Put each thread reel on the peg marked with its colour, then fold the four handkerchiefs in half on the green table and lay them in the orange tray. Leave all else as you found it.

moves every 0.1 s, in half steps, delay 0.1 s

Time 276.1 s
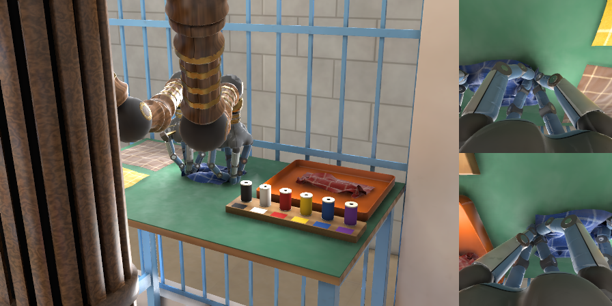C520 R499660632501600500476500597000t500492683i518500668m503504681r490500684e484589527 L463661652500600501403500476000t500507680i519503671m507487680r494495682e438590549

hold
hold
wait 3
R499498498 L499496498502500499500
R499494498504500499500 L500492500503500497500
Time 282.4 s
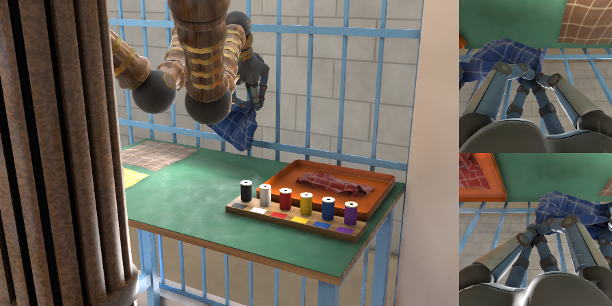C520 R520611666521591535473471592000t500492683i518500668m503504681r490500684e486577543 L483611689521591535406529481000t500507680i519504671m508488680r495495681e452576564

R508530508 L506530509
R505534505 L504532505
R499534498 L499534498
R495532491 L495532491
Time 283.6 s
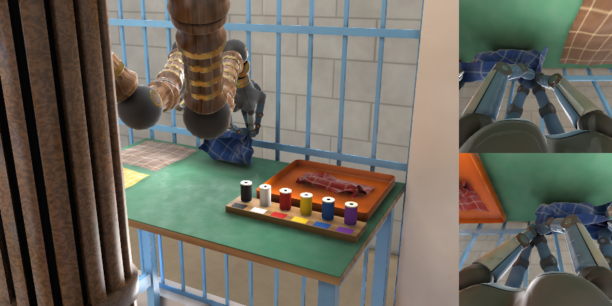C520 R515632658518593531474474593000t500492683i518500668m503504681r490500684e485585534 L478632680519593531405526480000t500507680i519504671m508488680r495495681e443585557

R484526471494500502500 L483526469494500502500
R484524471495500504500 L484524471494500502500
R483526469495500504500 L482526472495500504500e491508490
R484526471497500503500 L484526471495500504500e492508488
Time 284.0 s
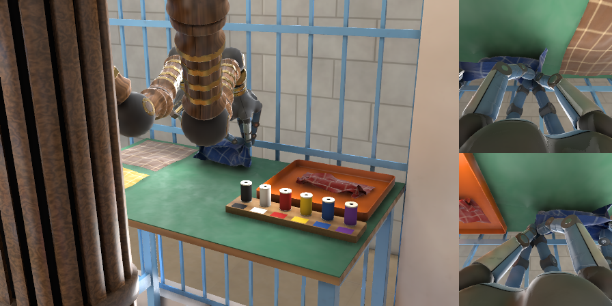C520 R511638651517595527474478594000t500492683i518500668m503504681r490500684e484587530 L474639674517595527405523479000t500507680i519504671m508488680r495495681e439588553

R484526471497500503500 L484526471495500504500e487510489
R484526471495500504500 L484526471495500504500e485510490
R482526472495500504500 L484526471495500504500e485508490
R484526471495500504500 L482526472495500504500e485508492
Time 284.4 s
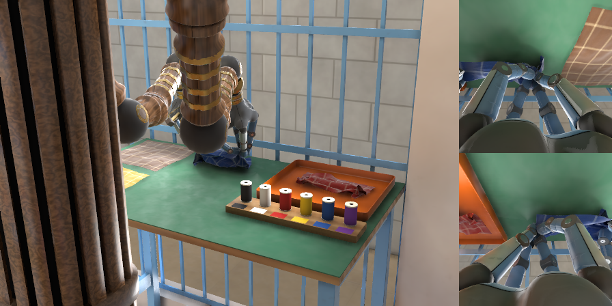C520 R507645645514596524475480595000t500492683i518500668m503504681r490500684e484590525 L470645667514596524404520478000t500507680i519504671m508488680r495495681e435591550

R486526471493500504500 L486524471493500504500e488508493
R484524473493500504500 L484526471491500505500e493506496
R484526473491500506500 L484526473491500505500e498502499
R484526473489500507500 L486526473489500507500
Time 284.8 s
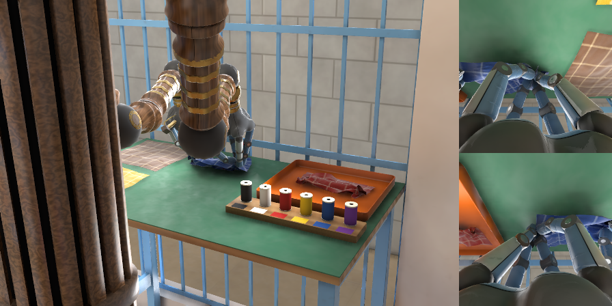C520 R504651639511598518475485596000t500492683i518500668m503504681r490500684e483592523 L467651661511598518404516477000t500507680i519504671m508488680r495495681e432593548

R484526473488500508500 L486524473488500508500
R487524475486500508500 L485524475486500508500
R488520478488500508500 L488520478488500508500
R489518482489500507500 L491516482489500507500
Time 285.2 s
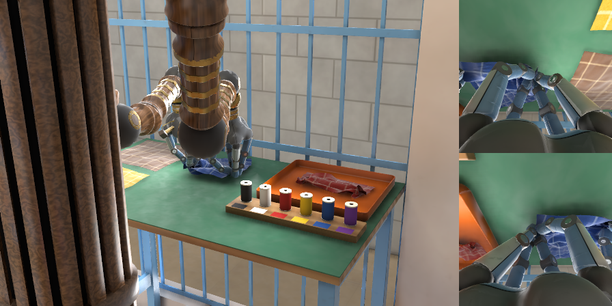C520 R500657634505599509476493597000t500492683i518500668m503504681r490500684e483591524 L463657656506599509403508476000t500507680i519504671m508488680r495495681e432593549

R492512486493500506500 L492512486493500504500
R495506489495500504500 L495508489495500504500
R498502492 L496504493
hold
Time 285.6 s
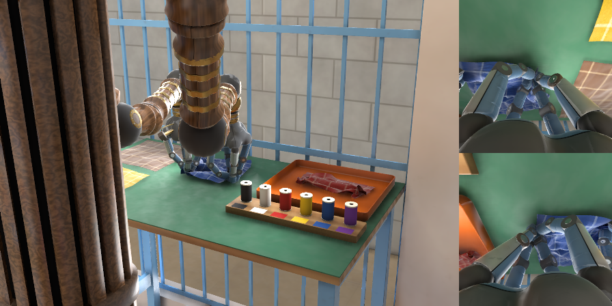C520 R499659631503600504476496597000t500492683i518500668m503504681r490500684e483591524 L462659654503600505403504476000t500507680i519504671m508488680r495495681e432593550

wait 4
Lt500477483i486496492m495534474r537504475
Lt500495493i496496500m496513489r515504489
Lt500517499i509496506m492489497r484504497
Lt500523500i513496507m492480499r474504497
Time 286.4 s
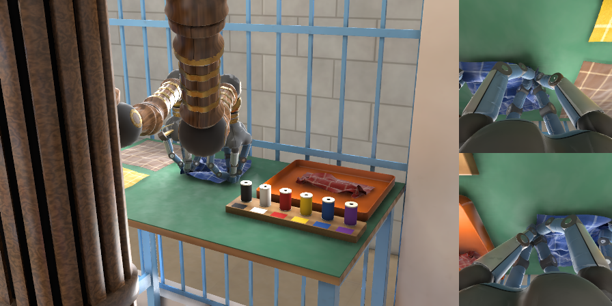C520 R499659631503600504476496597000t500492683i518500668m503504681r490500684e483591524 L462659654503600505403504476001t500509679i520503672m508488678r494496682e432593550

Lt500520501i514497506m491477502r471504497
Lt500512501i507500503m497484503r480502500
Lm500495501r493500501
Lt500502500
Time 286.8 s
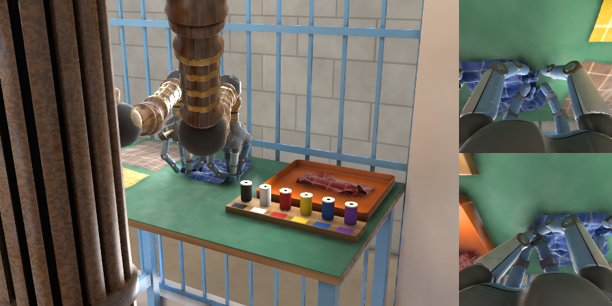C520 R499659631503600504476496597000t500492683i518500668m503504681r490500684e483591524 L462659654503600505403504476045t500532679i532500679m499467679r467501678e432593550

Lm501501500
Lr501500500
hold
hold
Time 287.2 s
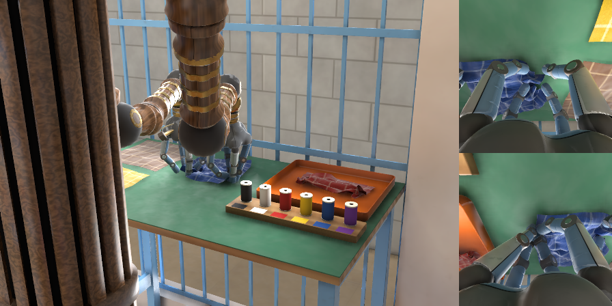C520 R499659631503600504476496597000t500492683i518500668m503504681r490500684e483591524 L462659654503600505403504476045t500533679i533500679m500467679r467500679e432593550

L493500496
L488502495t500497500i496500500m500502500r503500500
L490500494t500495500i494500500m500505500r505500500
Lt500495500i494500500r505500500
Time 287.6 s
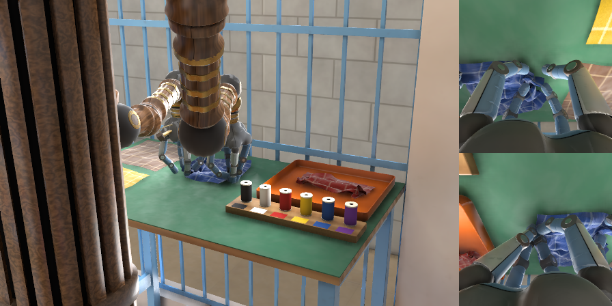C520 R499659631503600504476496597000t500492683i518500668m503504681r490500684e483591524 L460659653503600505403504476039t500529679i529500679m500470679r470500679e431594549

L499500498t500495500i494500499m500504500r505500500
Lt500495500i494500500m500505500r505500500
Lt500495500i494500500m500505500r505500500
Lt500495500i495500500m500505500r505500500
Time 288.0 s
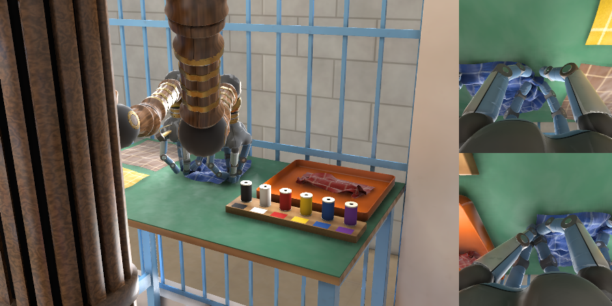C520 R499659631503600504476496597000t500492683i518500668m503504681r490500684e483591524 L460660653503600505403504476029t500523679i523500679m500475679r475500679e431593549

Lt500495500i494500500m500505500r506500500
Lt500494500i494500500m500505500r506500500
Lt500494500i494500500m500505500r506500500
Lt500494500i493500500m500505500r506500500
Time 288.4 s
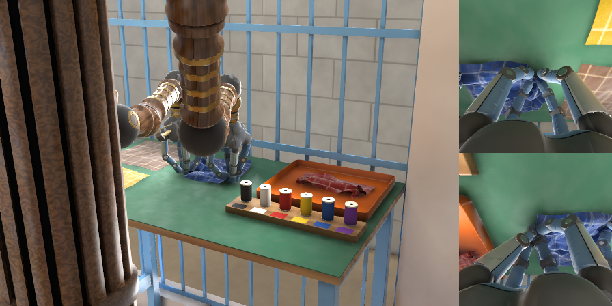C520 R499659631503600504476496597000t500492683i518500668m503504681r490500684e483591524 L460660653503600505403504476016t500516679i516500680m500480679r482500679e431593549

Lt500494499i494500499m500506499r506500499
Lt500494499i493500499m500506499r507500499
Lt500494499i493500499m501507499r507500499
Lt500494499i492499500m501505499r507500499
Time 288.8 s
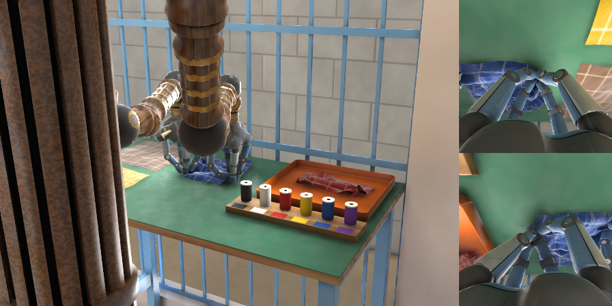C520 R499659631503600504476496597000t500492683i518500668m503504681r490500684e483591524 L460660653503600505403504476010t500512681i512501681m499483681r485500681e431593549

Lt500497499i491499500r505500498
Lt500486493i480499488m501519490r520500489
Lt500477486i466499475m501532479r533500478
Lt500471480i459499464m501540470r541500469
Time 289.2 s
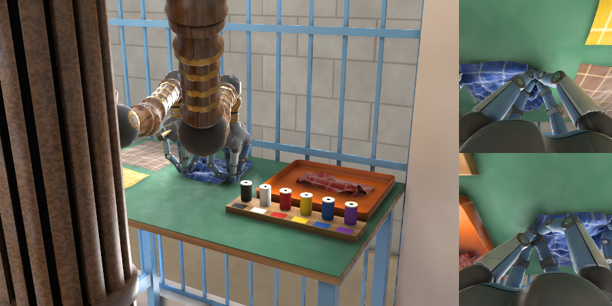C520 R499659631503600504476496597000t500492683i518500668m503504681r490500684e483591524 L460659653503600505403504476005t500509680i510501682m499484680r487499681e431593549

Lt500473481i459499467m501539471
Li460500468r537502472
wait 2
R499496498502500499500 L499498496502500499500
R499494498504500499500 L499494498
